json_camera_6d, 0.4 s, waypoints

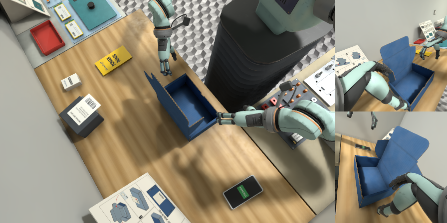R 16 -176 804, 33 40 86, -33 90 -29, 55, tips 13 6 105, 18 73 106, 3 74 105. L 196 1 636, -13 -20 97, 96 -29 7, 75, tips 12 4 104, 18 -83 105, 3 -83 105. Base. Camera 841, -5 -32 -95
{"right": {"position": [0.016, -0.176, 0.804], "rotation": [0.887, 0.184, -0.424, -0.327, 0.898, -0.294], "gripper": 0.055, "thumb": [0.013, 0.006, 0.105], "index": [0.018, 0.073, 0.106], "middle": [0.003, 0.074, 0.105]}, "left": {"position": [0.196, 0.001, 0.636], "rotation": [-0.267, -0.937, -0.224, 0.955, -0.288, 0.066], "gripper": 0.075, "thumb": [0.012, 0.004, 0.104], "index": [0.018, -0.083, 0.105], "middle": [0.003, -0.083, 0.105]}, "base": [0.000, 0.000, 0.000]}

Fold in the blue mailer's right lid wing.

{"right": {"position": [-0.032, -0.205, 0.807], "rotation": [0.715, 0.224, -0.662, -0.509, 0.816, -0.274], "gripper": 0.049, "thumb": [0.013, 0.008, 0.105], "index": [0.018, 0.070, 0.106], "middle": [0.003, 0.071, 0.105]}, "left": {"position": [0.181, -0.020, 0.679], "rotation": [-0.087, -0.996, 0.015, 0.996, -0.087, 0.019], "gripper": 0.075, "thumb": [0.013, 0.004, 0.104], "index": [0.017, -0.083, 0.105], "middle": [0.003, -0.083, 0.105]}, "base": [0.000, 0.000, 0.000]}
